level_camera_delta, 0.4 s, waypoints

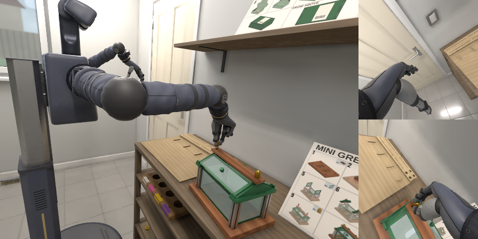R 176 267 679, 1 100 -1, 59 0 81, 8, tips 15 35 124, 23 58 125, 6 58 125, -10 42 56, -22 41 51. L -297 96 1269, 0 100 0, -79 0 -61, 96, tips 15 12 123, 21 -106 124, 4 -106 125, -13 -107 122, -28 -104 102. Base. Camera 484, 2 26 96, 100 -8 0

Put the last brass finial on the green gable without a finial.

R499510500500500500492t502515495i498492497m500493497r500500500l501499501 L500500500 B500500500
